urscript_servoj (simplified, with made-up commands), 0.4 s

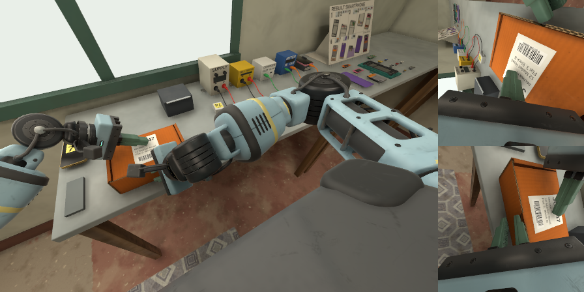R joints 113 30 -95 125 -140 66 9, 482 4 60, 53 43 -73, 81 -2 58, 14. L joints 92 25 -55 83 -86 65 -132, 597 9 86, 6 -79 -61, -6 61 -79, 0. Torso joints 341. Base. Camera 203 -37 447, 56 -31 -76, -48 -88 0
right: servoj([1.9737, 0.5240, -1.6578, 2.1890, -2.4481, 1.1492, 0.1514])
right: rq_move(223)
left: servoj([1.6049, 0.4298, -0.9560, 1.4456, -1.5031, 1.1419, -2.3083])
left: rq_move(255)
set_torso([0.341])
set_base([0.000, 0.000, 0.0000])

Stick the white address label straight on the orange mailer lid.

right: servoj([1.9734, 0.5231, -1.6576, 2.1862, -2.4507, 1.1487, 0.1514])
right: rq_move(222)
left: servoj([1.5565, 0.5000, -0.9665, 1.6232, -1.5359, 1.1169, -2.2061])
left: rq_move(254)
set_base([0.000, 0.000, 0.0002])
